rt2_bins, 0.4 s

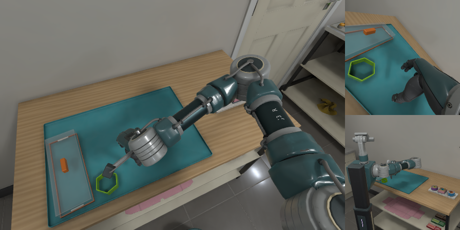R 497 -114 912, 0 -1 -100, 99 -17 1, 79, tips 15 0 124, 24 94 125, 7 94 126, -10 40 66, -21 39 59. Base. Camera 231 10 1493, 36 -47 -80, -77 -64 3

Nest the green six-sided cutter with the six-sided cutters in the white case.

0 136 198 124 127 129 137 45 128 128 128 128 128 128 128 128 128 128 128 128 128 128 128 128 128 128
